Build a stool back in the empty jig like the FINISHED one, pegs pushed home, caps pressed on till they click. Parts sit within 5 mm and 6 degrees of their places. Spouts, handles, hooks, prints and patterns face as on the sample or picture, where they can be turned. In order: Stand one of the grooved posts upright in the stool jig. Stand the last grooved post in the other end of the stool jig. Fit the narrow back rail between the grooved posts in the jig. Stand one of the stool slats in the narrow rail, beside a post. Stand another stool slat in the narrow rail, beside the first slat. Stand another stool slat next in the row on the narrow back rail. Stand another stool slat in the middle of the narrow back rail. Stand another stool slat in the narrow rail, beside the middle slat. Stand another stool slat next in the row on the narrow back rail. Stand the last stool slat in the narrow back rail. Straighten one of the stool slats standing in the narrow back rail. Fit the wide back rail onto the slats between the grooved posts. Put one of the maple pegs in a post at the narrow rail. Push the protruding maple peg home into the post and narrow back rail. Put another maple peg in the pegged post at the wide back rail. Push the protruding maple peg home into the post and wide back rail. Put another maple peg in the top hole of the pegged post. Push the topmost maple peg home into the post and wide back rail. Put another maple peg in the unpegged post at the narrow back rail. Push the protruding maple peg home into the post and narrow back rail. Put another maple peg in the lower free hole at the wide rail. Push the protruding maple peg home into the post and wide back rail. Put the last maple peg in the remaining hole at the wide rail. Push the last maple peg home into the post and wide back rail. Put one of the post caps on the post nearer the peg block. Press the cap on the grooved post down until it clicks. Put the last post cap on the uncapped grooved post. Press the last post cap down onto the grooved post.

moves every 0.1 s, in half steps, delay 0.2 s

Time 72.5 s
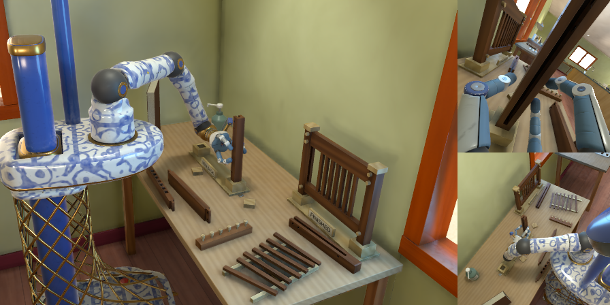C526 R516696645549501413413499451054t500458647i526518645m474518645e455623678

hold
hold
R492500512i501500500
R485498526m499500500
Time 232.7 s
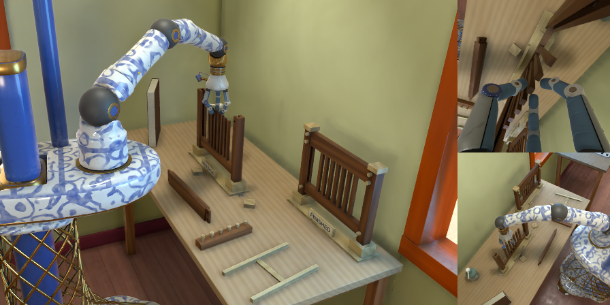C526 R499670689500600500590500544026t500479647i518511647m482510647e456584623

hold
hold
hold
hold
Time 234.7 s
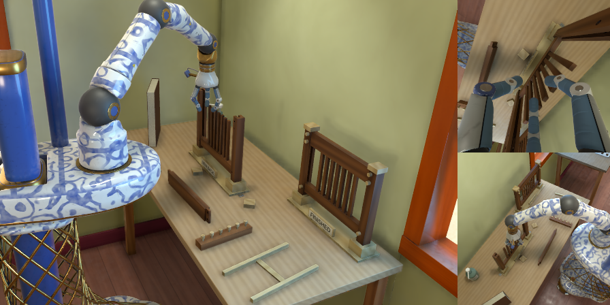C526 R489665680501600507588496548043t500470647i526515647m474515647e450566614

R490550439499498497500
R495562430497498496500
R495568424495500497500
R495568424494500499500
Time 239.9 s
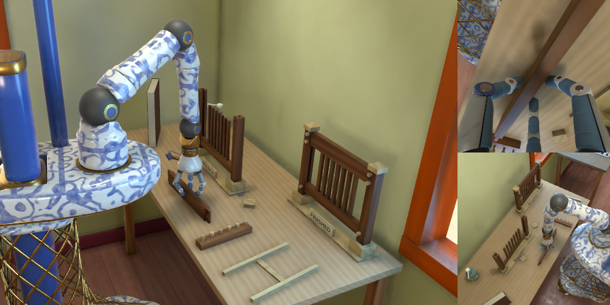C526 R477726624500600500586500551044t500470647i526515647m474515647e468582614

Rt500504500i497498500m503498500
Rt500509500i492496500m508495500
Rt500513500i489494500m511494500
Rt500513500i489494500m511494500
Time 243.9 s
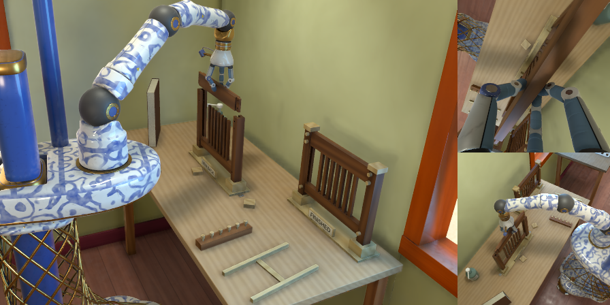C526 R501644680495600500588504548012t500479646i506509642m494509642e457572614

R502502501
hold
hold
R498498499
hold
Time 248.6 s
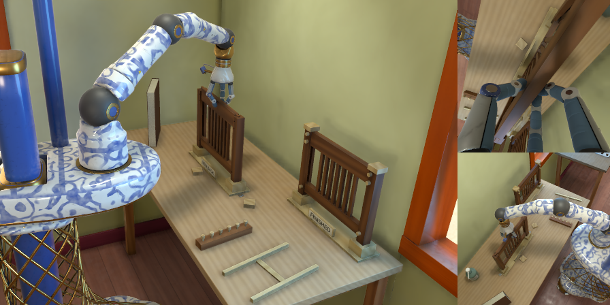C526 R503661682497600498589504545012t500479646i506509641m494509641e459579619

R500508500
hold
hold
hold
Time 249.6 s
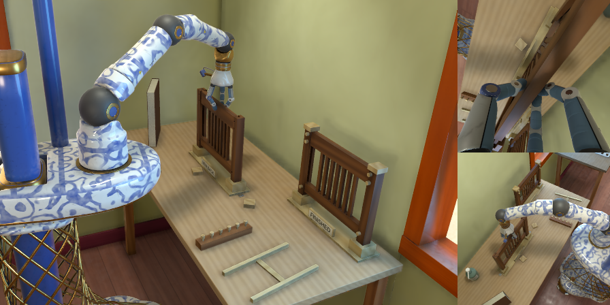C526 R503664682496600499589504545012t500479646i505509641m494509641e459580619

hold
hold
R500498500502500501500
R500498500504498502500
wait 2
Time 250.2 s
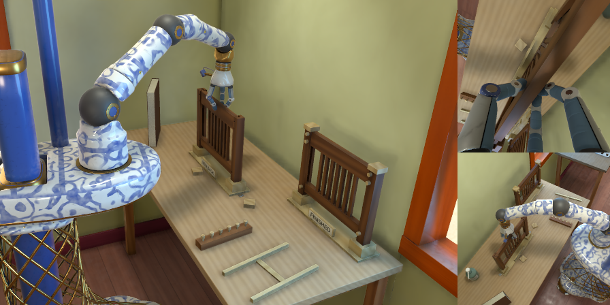C526 R502664683496600500589504546012t500479646i505509641m494509641e460580619

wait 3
R498500499t500512495i493493495m507493495
Rt500501500i499500500m501500500
Rt500499500i501500500m499500500
Rt500499500i501501500m499501500
Rt500498499i502500499m498500499
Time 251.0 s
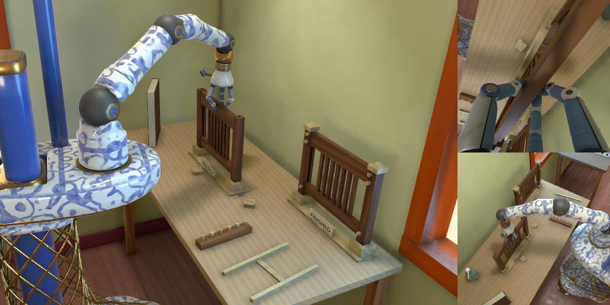C526 R502664682496600501589504546013t500478646i506509642m494509642e460579618

Rt500498500i502501500m498501500
Rt500491499i514505502m486505502
Rt500492500i519507504m482506504
Rt500495501i516504504m485504504
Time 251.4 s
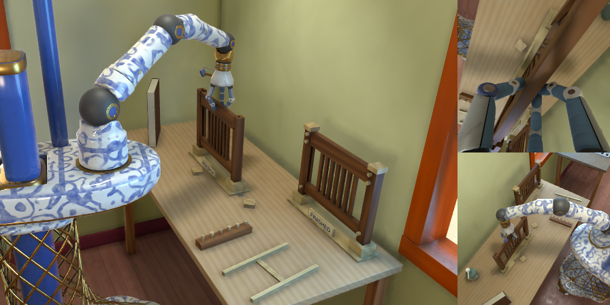C526 R502664682496600501589504546019t500475646i508511642m491511642e460579618

Rt500499501m491502503
hold
Ri502500501
Rm499500500
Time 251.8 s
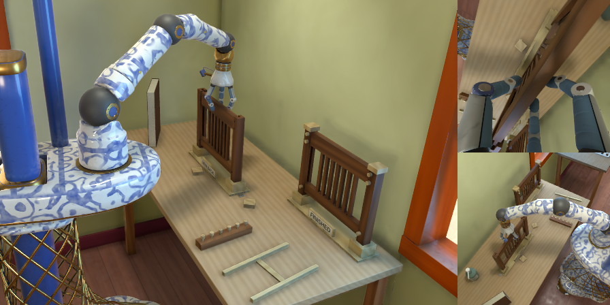C526 R502664682496600501589504546045t500469647i525516646m475516647e460579618

Rm499500500
hold
R501492498
R501482498
R501472498
R500466496
R499468488500502500500
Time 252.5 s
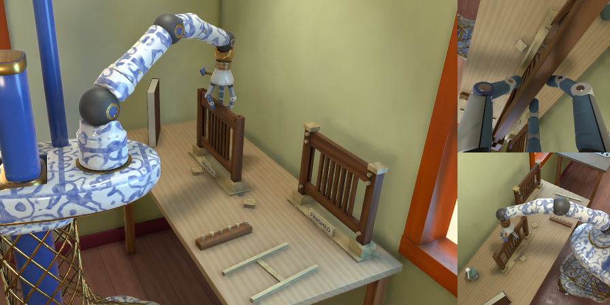C526 R502662682496600501589504546046t500469647i527516647m474516647e460578618

R498474477497504501500
R497478465
R496480453495504502500
R495478437494506504500t500506500i495497500m505497500
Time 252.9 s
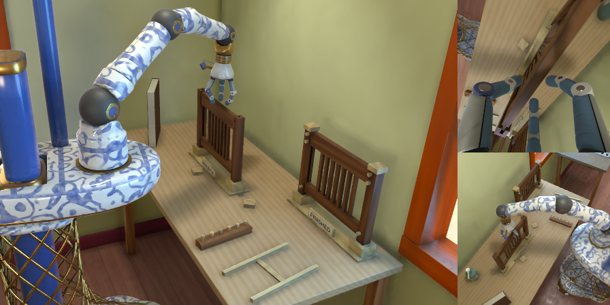C526 R502656680496600500589504545046t500469647i527516647m474516647e459574615

R494476419492508503500t500512500i490494500m510494500
R495482402492512503500t500504498i495497498m505497498
R502494392493516501500t500512496i485491494m514491494
R511506392496518500500t500504500i497498500m502498500
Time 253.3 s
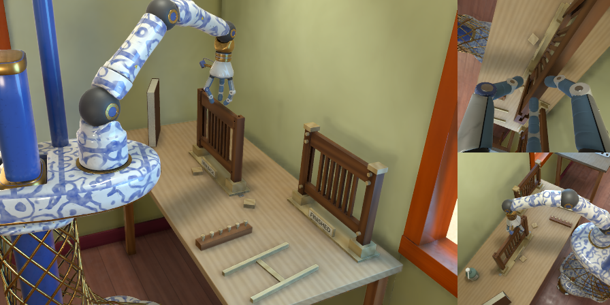C526 R501651666494600496591507541037t500474647i523514647m477514647e456565608

R519518394498518499500t500505499i495496498m505497498
R523526395499520497500t500510496i488493494m513493494
R527532397499522497500t500499501i501500501m499501501
R529536401502522496500t500506498i493496497m506496497
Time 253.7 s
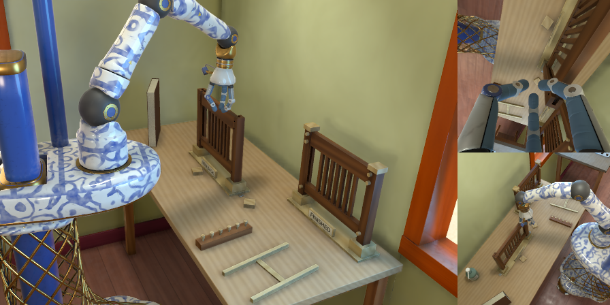C526 R503653643494600495595508529019t500482646i515509645m485509645e453555596

R530540403503520495500t500494504i508505505m492505505
R528546404503518495500t500496502
R526552408502516496500
R526558412502514496500
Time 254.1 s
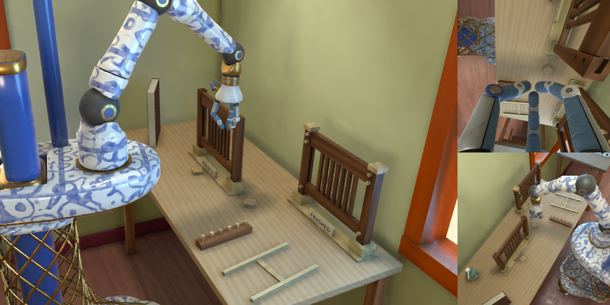C526 R509661620496600497599504513008t500486644i510506643m490506643e454551588

R523564418502512496500
R520570420502508496500
R517578426501506498500
R514582431501502498500
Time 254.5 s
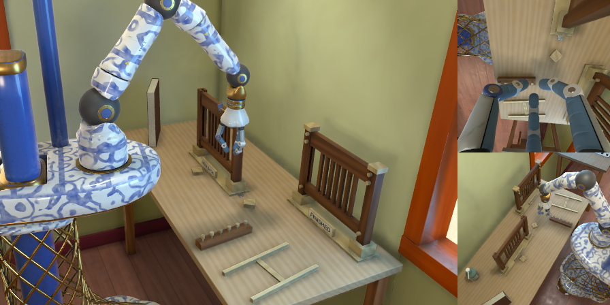C526 R515673601498600499600502502021t500481647i516510646m484510646e461553583

R511586438501498498500
R509588442499496497500
R510590445499496497500
R509586451501496498500
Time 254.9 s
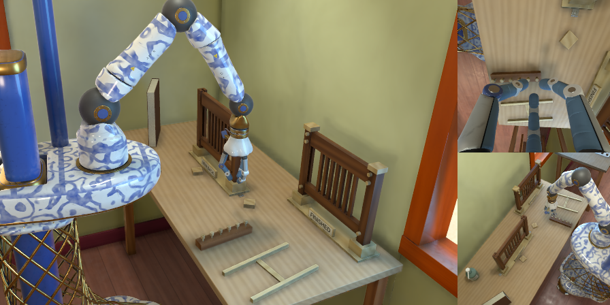C526 R518692586499600500600501500022t500481647i516510646m484510646e474561578

R506580456501496498500
R504564469
R502542483499498497500
R501522494
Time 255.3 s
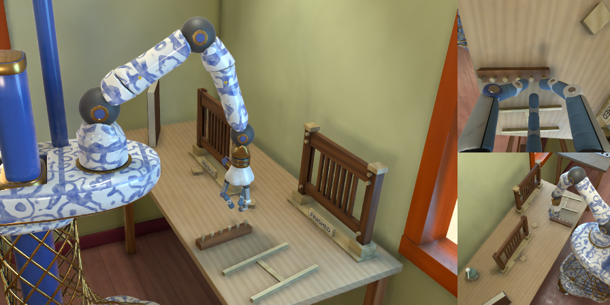C526 R520711574500600500600500503022t500481647i516510646m484510646e486574572

R500508500
R500502500
hold
hold
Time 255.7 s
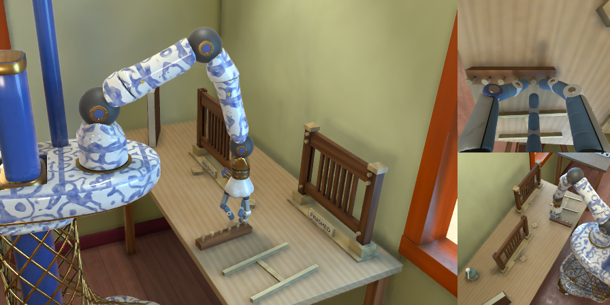C526 R520717572501600500600499504022t500481647i516510646m484510646e490579571

hold
R500506500
R500516500
R500522500
R498524499502500501500
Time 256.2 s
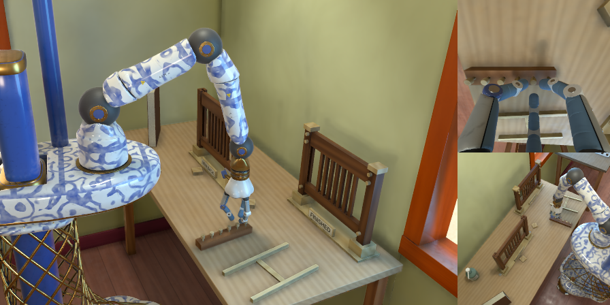C526 R520719572501600500600499504022t500481647i516510646m484510646e490579571

R500522500
R503514499
R500508500
R498502499
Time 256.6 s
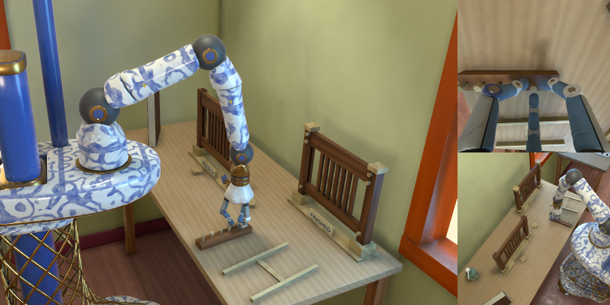C526 R520723572500600501600500504022t500481647i516510646m484510646e492583570

hold
Rt500503500i498499500m502499500
Rt500505500i496498500m503498500
Rm504498500
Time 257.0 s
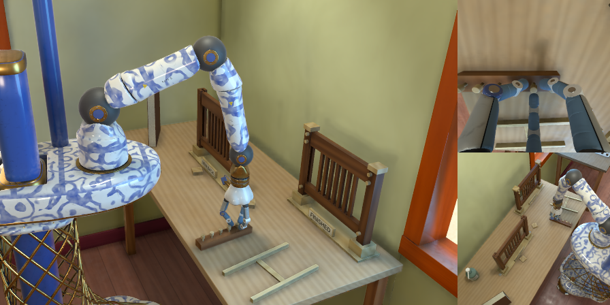C526 R520724572501600501600499504022t500481647i516510646m484510646e493584570

Rt500505500i496497500m504498500
Rt500505500i496497500m504498500
Rt500505500i496497500m504497500
Rt500501500i499500500m500499500
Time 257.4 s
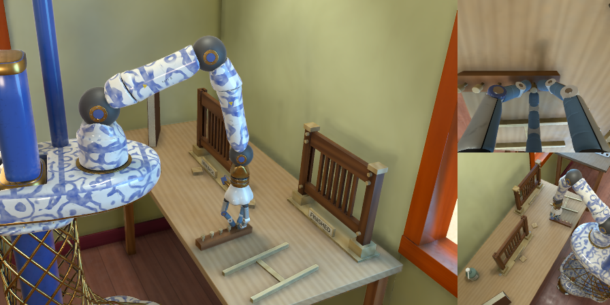C526 R520724572501600501600499504012t500487647i512507647m488508646e493584570

Rt500506496i492495495m508495495
Rt500512492i484491489m516491489
Rt500517490i479487485m521488485
Ri480488486
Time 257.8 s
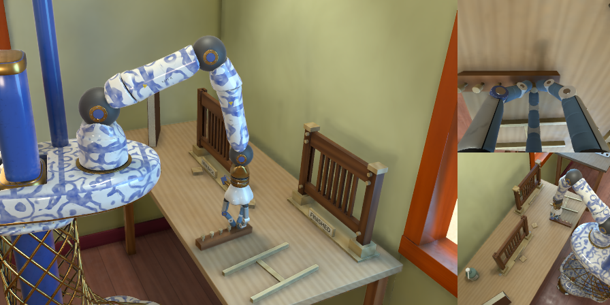C526 R520724572501600501600499504009t500488647i511507647m488507647e493584570

Rm519489487
hold
hold
R500486500
R499470502
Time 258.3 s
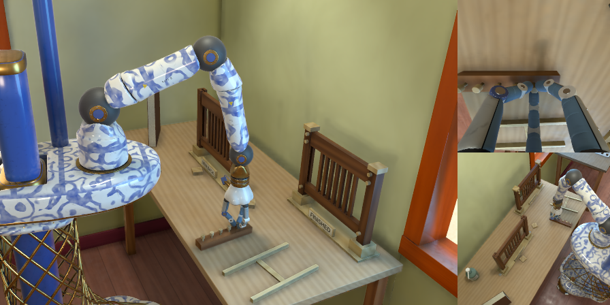C526 R520724572501600501600499504007t500490646i510506646m490506645e493584570

R495460511500502496500
R489456526499504488500
R476458553499506479500
R465464574501508471500
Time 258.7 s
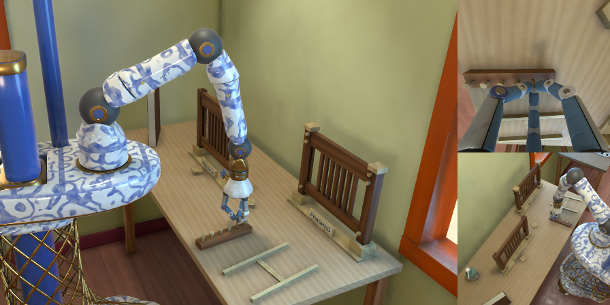C526 R519717574503600501600497503007t500490646i510506646m490506645e490579571

R462472586502510465500
R461478588504510466500
R460482590507510468500
R457484590512510468500e455500569
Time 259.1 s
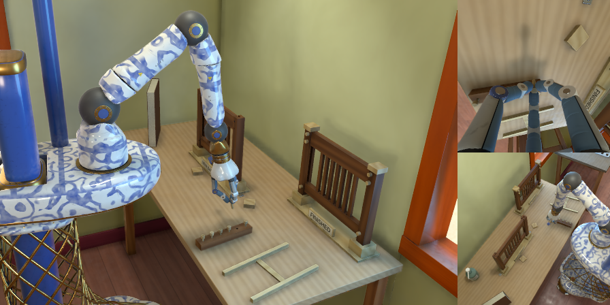C526 R513710590525597500597475497007t500490646i510506646m490506645e480571585

R456488592514510467500e460508563
R458492593515510470500e463520566
R460496594519510471500e463526566
R460496594523508471500
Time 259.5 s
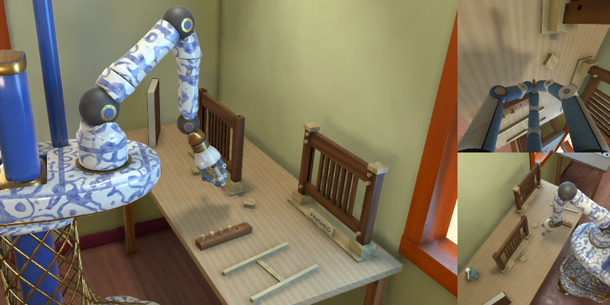C526 R504707611548588505587453486007t500490646i510506646m490506645e469570601

R458498593525506472500
R457500595524506474500
R459502596524506474500
R460504594526504475500
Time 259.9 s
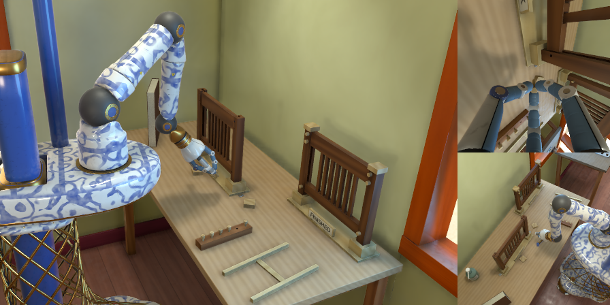C526 R496706632566574515575440472007t500490646i510506646m490506645e461577615

R461506592528504476500t500515492i479489486m519489487
R458506593528502476500
R458508593529502477500
R460510594529500477500
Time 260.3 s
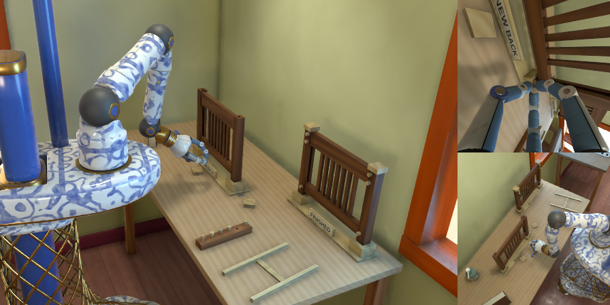C526 R487706653579557524561434457007t500490646i510506646m490506645e451589629

R460512594529500478500
R460514594529500478500
R462518595530498479500
R463524593530496479500
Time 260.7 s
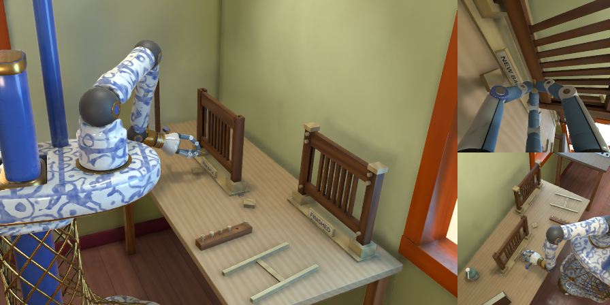C526 R479708674587536533549435441007t500490646i510506646m490506645e440604638

R463528593530494479500
R464528594529494481500
R472526587526494484500
R484522572522492487500
